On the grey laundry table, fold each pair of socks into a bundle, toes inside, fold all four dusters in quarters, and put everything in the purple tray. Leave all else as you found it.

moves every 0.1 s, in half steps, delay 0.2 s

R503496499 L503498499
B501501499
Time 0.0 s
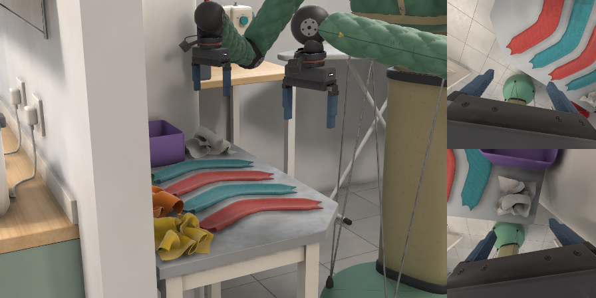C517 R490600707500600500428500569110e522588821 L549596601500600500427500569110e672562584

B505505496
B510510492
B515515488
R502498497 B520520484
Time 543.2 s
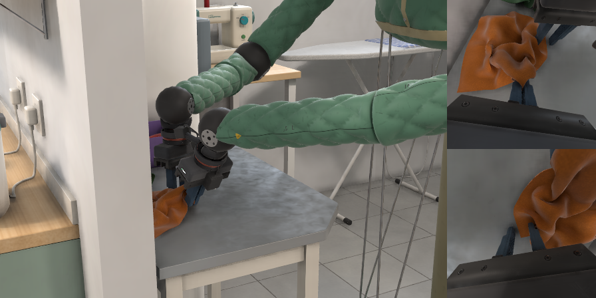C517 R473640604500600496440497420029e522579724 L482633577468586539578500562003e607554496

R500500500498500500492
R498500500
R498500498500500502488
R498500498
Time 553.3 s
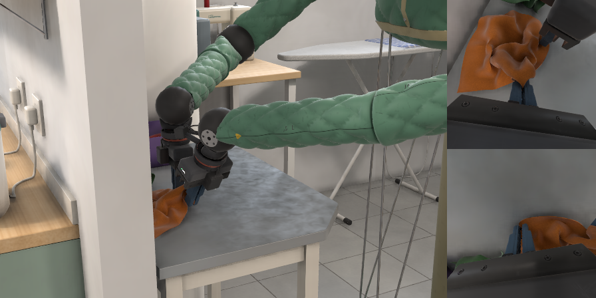C517 R473640605500600500538500408006e510566725 L482634577468586539578500562003e607554496

R502502502500500500495
hold
hold
hold
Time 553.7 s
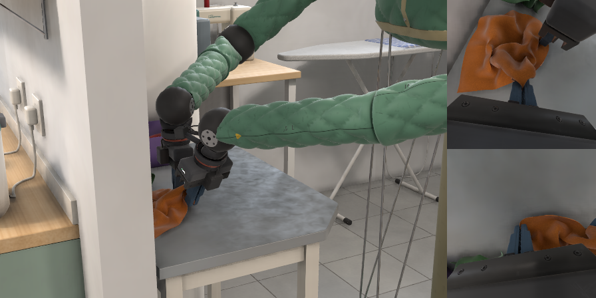C517 R473640604500600500538500408002e510567724 L482634577468586539578500562003e607554496

R504500500
hold
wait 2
R504494502498512498500 L506492498496504502500
R506488500496524494500 L510486494492506502500
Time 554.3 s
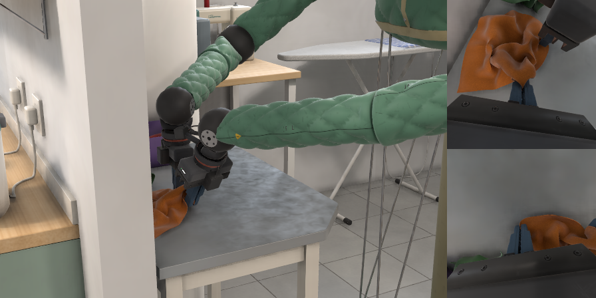C517 R473640604500600500538500408002e510567724 L482634577468586539578500562003e607554496

R508480500496530492500 L512482492492506502500
R508474498496530492500e512516488 L514480490492506504500
R508474498496530492500 L516478487492506504500
R510472498496530492500 L517476485492508504500
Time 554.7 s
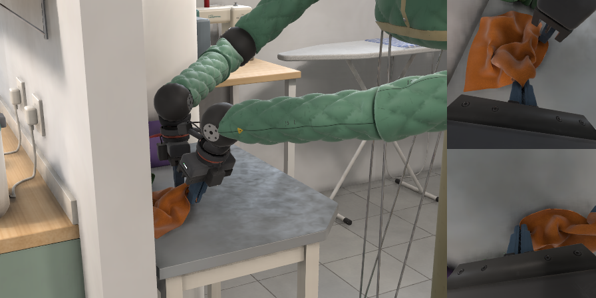C517 R474638604504600498522497402002e511568725 L484631575469588536580504559003e608552494

R510470498496530494500 L516474487492508502500
R510470496496530494500 L516474487492506502500
R508468496494530494500 L519474485492504502500
R510468494490530496500 L521472485490504502500
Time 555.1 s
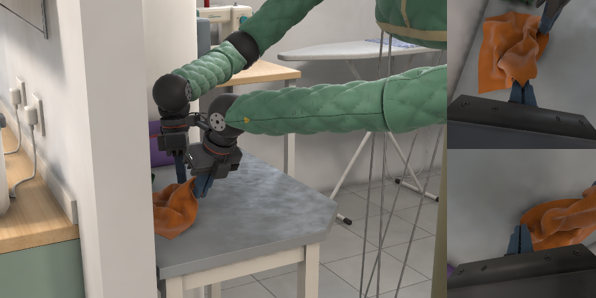C517 R476632603508599494499494400002e514571725 L487627572468589533583510554003e610549491

R512466492488530498500 L521468483490504502500
R514464492486532498500 L523466483490504502500
R514460490486532496500 L523466481490504502500
R514460490488532496500 L525464479490504502500
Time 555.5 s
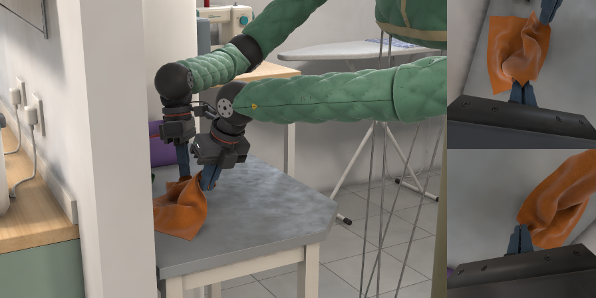C517 R478625601509598485477487404002e517574728 L491621567468591528585514551003e613544487

R514460488488530498500 L523462479490504502500
R514458488488532498500 L523460479490504502500
R512458490488530498500 L521462483490502502500e504474486
R510458492486530498500 L521462481490502502500
